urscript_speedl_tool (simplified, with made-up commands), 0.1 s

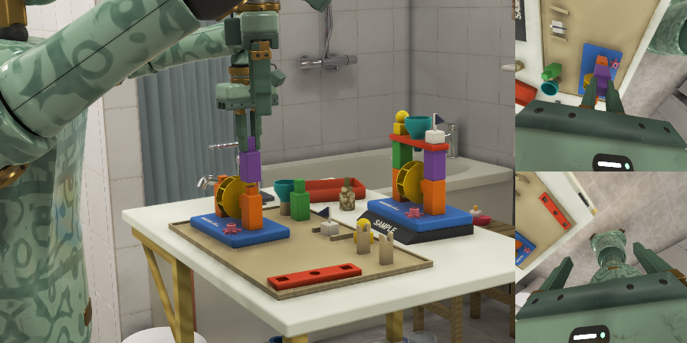R -2 146 1132, 0 100 0, 6 0 -100, 110. L -27 288 1579, 0 100 0, -87 0 -49, 16. Base. Camera 485, -1 21 98, 100 4 0

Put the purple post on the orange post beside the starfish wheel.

right: speedl(in_tool([0.000, 0.000, 0.000, 0.00, 0.00, 0.00]), a=5)
right: rq_move(0)
left: speedl(in_tool([-0.005, -0.002, 0.035, 0.00, 0.00, 0.00]), a=5)
left: rq_move(254)
set_base([0.000, 0.000, 0.00])
